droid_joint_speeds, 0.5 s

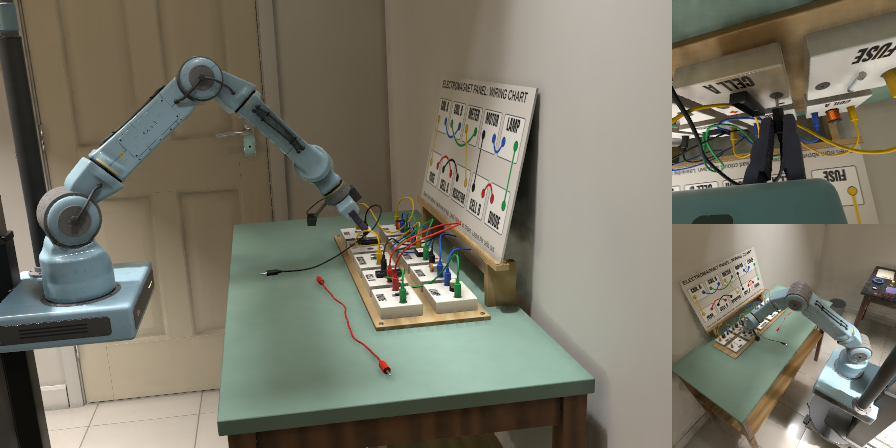R joints -24 45 -16 94 14 10 -2, 709 138 874, 57 1 -82, -1 100 1, 11. Torso joints 473. Base. Camera 468 -1476 1304, 11 96 -25, 99 -12 -6

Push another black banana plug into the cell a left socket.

[0.01, 0.03, 0.02, 0.00, 0.01, -0.04, 0.01, 1.00, 0.000, 0.000, 0.000, 0.000]
